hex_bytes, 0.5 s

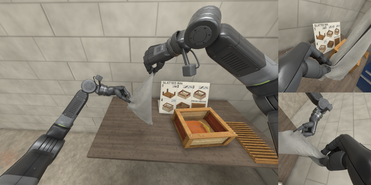R 60 165 394, 8 79 61, -99 -2 15, 0, tips 15 42 124, 24 51 126, 3 45 124, -10 43 56, -22 42 51. L -58 353 415, 71 59 -38, -51 6 -86, 0, tips 16 -38 125, 26 -50 126, 8 -49 126, -10 -43 56, -22 -42 51. Base. Head 3 35. Camera 672, 0 58 81, 100 0 0

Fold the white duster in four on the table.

80E77C7C08048A1B3EFFF80080080080080080080080080080080080080080080089E8CD637922574835FFF800800800800800800800800800800800800800800800800800800800800
